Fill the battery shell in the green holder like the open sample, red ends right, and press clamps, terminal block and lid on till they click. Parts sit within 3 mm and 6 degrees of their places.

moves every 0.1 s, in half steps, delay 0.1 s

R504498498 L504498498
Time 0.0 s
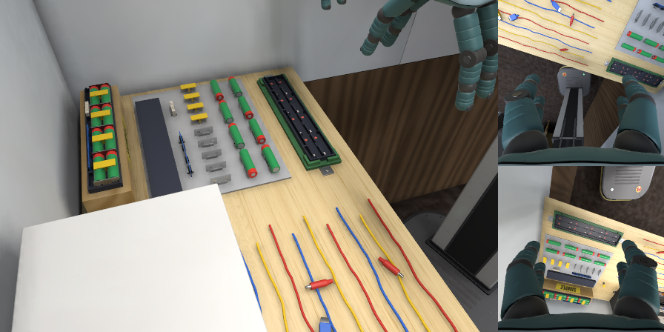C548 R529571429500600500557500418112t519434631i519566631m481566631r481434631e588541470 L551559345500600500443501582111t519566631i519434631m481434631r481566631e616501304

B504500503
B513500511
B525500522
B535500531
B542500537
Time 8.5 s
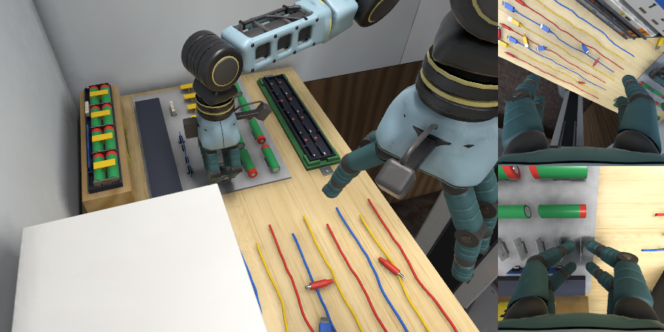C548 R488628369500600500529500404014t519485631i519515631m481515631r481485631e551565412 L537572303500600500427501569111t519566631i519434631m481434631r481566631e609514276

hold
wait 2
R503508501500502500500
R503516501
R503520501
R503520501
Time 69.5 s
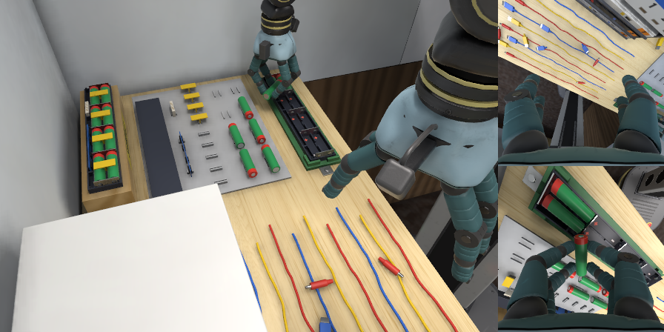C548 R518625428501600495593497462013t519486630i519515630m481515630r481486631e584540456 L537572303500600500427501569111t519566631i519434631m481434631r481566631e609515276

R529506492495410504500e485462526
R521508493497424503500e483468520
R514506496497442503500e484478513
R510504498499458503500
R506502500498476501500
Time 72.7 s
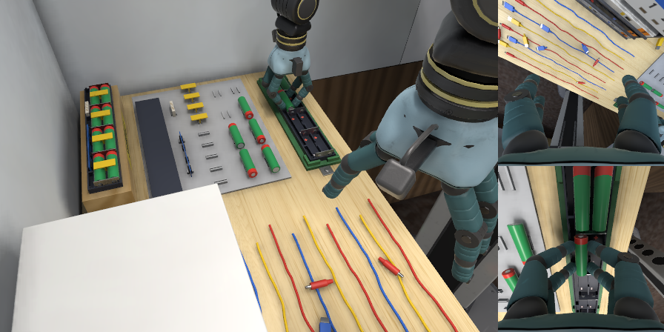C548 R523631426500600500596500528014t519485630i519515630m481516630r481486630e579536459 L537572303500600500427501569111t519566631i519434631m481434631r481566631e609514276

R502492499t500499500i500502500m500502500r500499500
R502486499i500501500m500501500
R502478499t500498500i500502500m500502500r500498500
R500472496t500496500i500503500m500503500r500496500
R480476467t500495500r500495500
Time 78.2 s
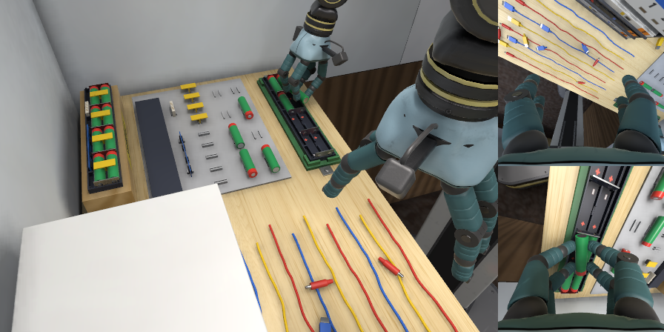C548 R530626427479597488414476455013t519486631i519516631m481515631r481485631e614551427 L537572303500600500427501569111t519566631i519434631m481434631r481566631e608515276

R506504504490540496500
R505504502495522498500
hold
R503500501500502500500
hold
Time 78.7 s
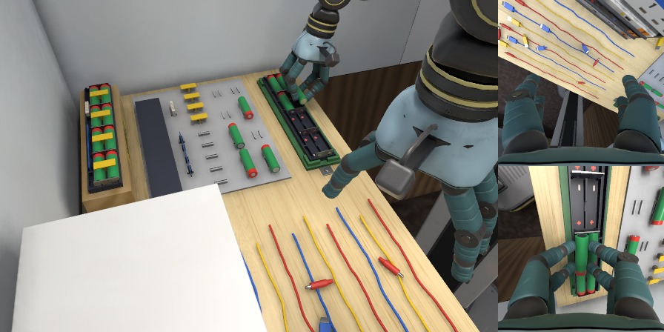C548 R530627428478597487407476473013t519486631i519516631m481515631r481485631e615551426 L537572303500600500427501569111t519566631i519434631m481434631r481566631e608514276

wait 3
R502502499500498500500
R503506501500496500500
R503510501501496502500
R503512501
R502512499
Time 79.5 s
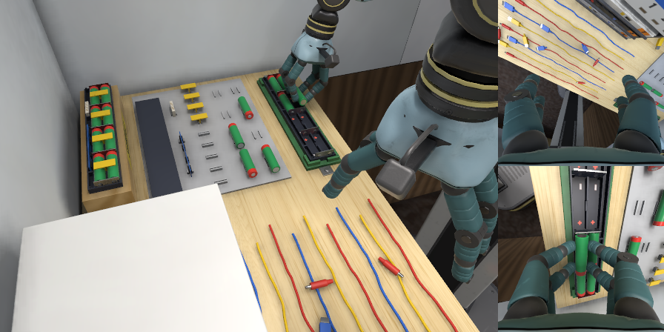C548 R530629428479597487407476471013t519486631i519516631m481515631r481485631e614552426 L537572303500600500427501569111t519566631i519434631m481434631r481566631e608514276

R502510499
R501506502
R502502504
R502500504505500502500
R503500501510500502500e504494505
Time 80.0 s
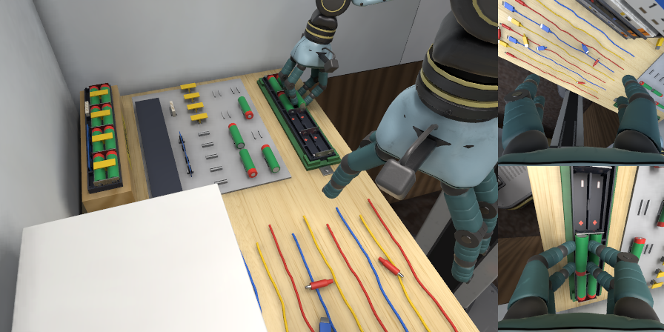C548 R530631428478597487408475471013t519486631i519516631m481514631r481485631e614552426 L537572303500600500427501569111t519566631i519434631m481434631r481566631e608514276

R504500498510500502500e504492509
R503500497507500501500e502490514
hold
hold
hold
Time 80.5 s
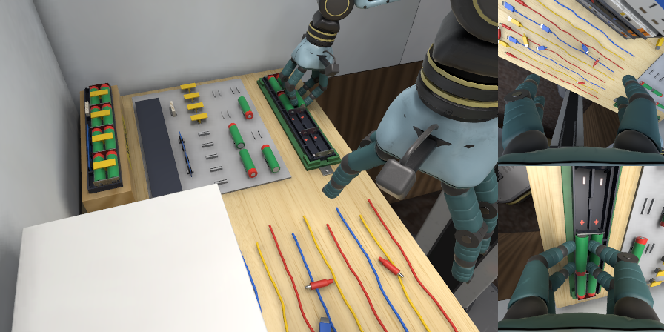C548 R530631428477597492408476470013t519486631i519516631m481515631r481485631e614551428 L537572303500600500427501569111t519566631i519434631m481434631r481566631e608514276

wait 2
Rt500504499i500493498m500493498r500506498
Rt500499500i500499500m500499500r500499500
Rt500498500i500502500m500502500r500498500
Rt500497500i500504500m500504500r500497500
hold
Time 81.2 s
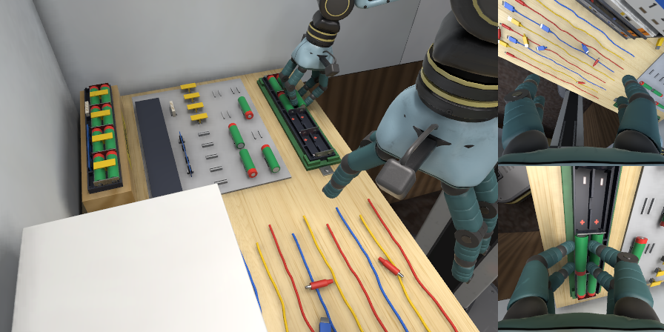C548 R530631428477597492408476470016t519484632i519516631m481515631r481483631e614551428 L537572303500600500427501569111t519566631i519434631m481434631r481566631e608514276

hold
Rr500500499
Ri500503500m500503500
R502496499r500501500
R502492499i500504501m500504501
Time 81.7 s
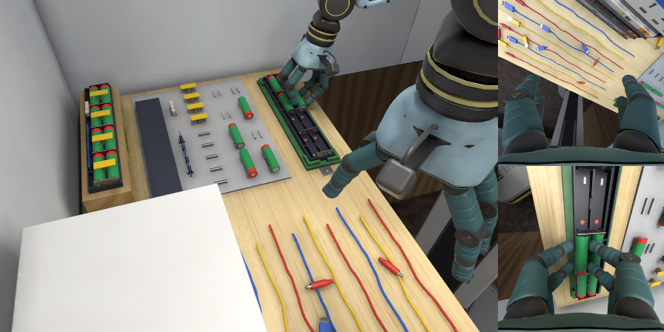C548 R530631428477597493408476470019t519483631i519518630m481517631r481482630e614551428 L537572303500600500427501569111t519566631i519434631m481434631r481566631e608514277

R503484501t500496500i500507501m500507501r500497501
R503474501i500504500
R479472496502500495500i500501500m500502500r500497500
R438480487505500487500
R391492479508502477500
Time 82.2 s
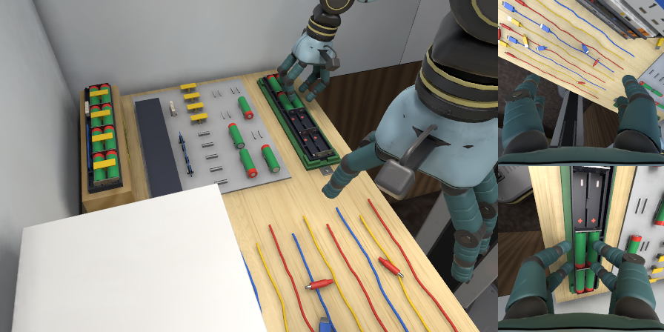C548 R528627428479597493407478469028t519479631i519523631m481523631r481479631e610552430 L537572303500600500427501569111t519566631i519434631m481434631r481566631e608514276

R356504474509502470500i500499500
R359506475509504470500
R395504482508504477500
R441500490505502487500
R479500496
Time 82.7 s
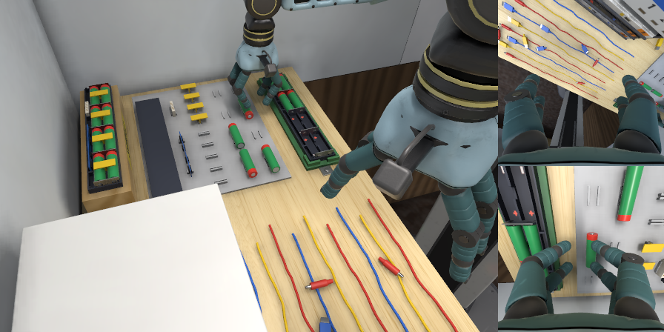C548 R503628423498600499405497470027t519479631i519522631m481522631r481479631e580562432 L536573303501600500427501569111t519566631i519434631m481434631r481566631e608514276

hold
hold
hold
hold
hold
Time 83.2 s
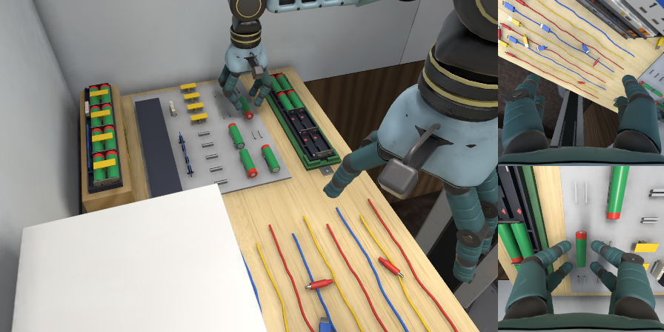C548 R500628423500600500404500470027t519479631i519522631m481522631r481479631e575563432 L537572303500600500427501569111t519566631i519434631m481434631r481566631e609514276

hold
hold
R502508499
R502518499
R500524500
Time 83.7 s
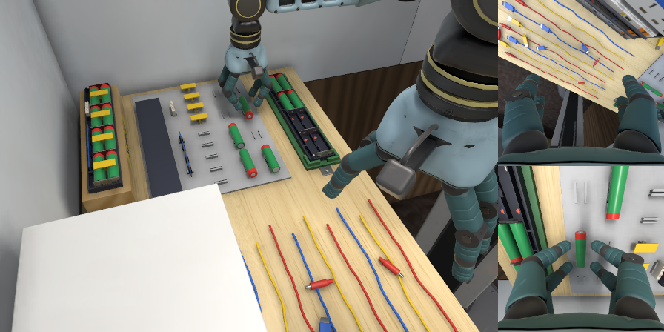C548 R500629423500600500404500470027t519479631i519522631m481522631r481479631e575563431 L537572303500600500427501569111t519566631i519434631m481434631r481566631e609514276

R503522501
R503516501
R504510500t500506500i500494500m500494500r500505500
Ri500490500
Rt500506500i500495500m500494500r500505500
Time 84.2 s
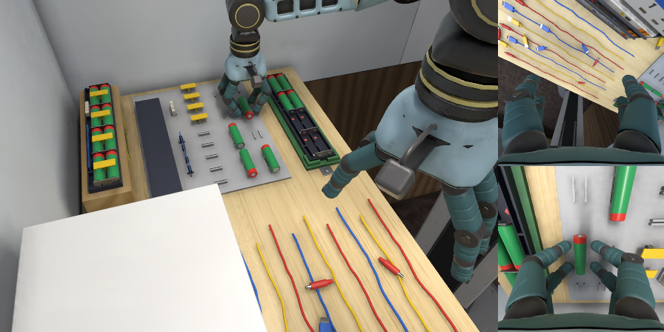C548 R500633423500600500404500470022t519481632i519520631m481520631r481481631e575563430 L537572303500600500427501569111t519566631i519434631m481434631r481566631e609514276

Rt500506500i500495500m500494500r500505500
Rt500501500i500501500m500494500r500505500
Rt500503499i500496499m500497499r500503499
Rt500506497i500491497m500493497r500507497
Rt500509496i500485495m500488495r500512495
